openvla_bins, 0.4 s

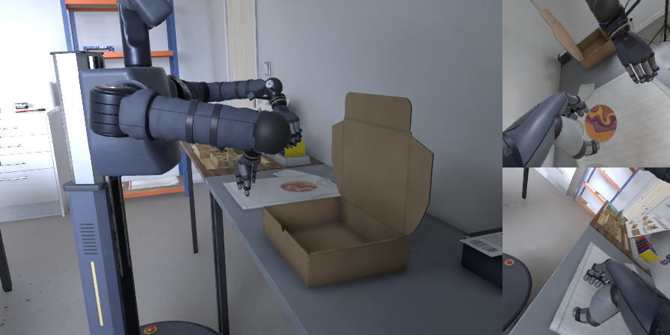R -23 69 1269, 3 97 25, -27 -24 93, 54, tips 15 12 124, 21 82 125, 4 82 125, -12 82 122, -27 84 109. L 118 -90 1422, 3 97 25, -42 -21 88, 55, tips 15 -12 124, 21 -82 125, 4 -82 125, -12 -82 121, -28 -84 109. Base. Camera 433, -4 -97 -25

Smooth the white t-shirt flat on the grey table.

128 128 128 128 128 128 144 128 128 128 128 128 128 128 128 128 128 128 128 128 128 128 171 159 112 128 138 130 145 128 128 128 128 128 128 128 128 128 128 128 128 128 128 128 128 128 128
